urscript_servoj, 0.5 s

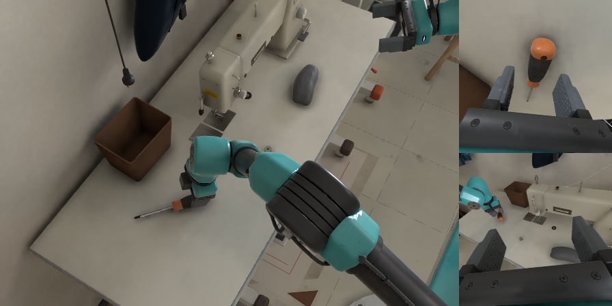R joints 29 9 118 92 51 38, 517 -359 347, 83 52 -19, 54 -84 5, 94. L joints -13 56 92 -51 36 104, 737 112 63, 20 9 -98, -75 65 -10, 56. Camera 343 551 1203, 29 -43 -85, -84 -54 -1
servoj([0.5067, 0.1489, 2.0634, 1.5986, 0.8882, 0.6654]) # right
rq_move(0) # right
servoj([-0.2210, 0.9832, 1.6128, -0.8862, 0.6229, 1.8095]) # left
rq_move(103) # left

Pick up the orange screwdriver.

servoj([-0.2132, 0.9998, 1.6192, -0.9152, 0.6045, 1.8372]) # left
